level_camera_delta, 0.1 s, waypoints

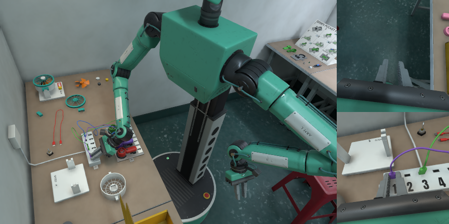R -294 1073 748, -75 57 -33, -41 -1 91, 14. L 400 933 493, 20 84 -51, -93 1 -36, 22. Base. Camera 1126, 7 69 72, 100 -9 0

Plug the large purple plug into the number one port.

R500500501501501501511 L500500500499500500500 B500500500
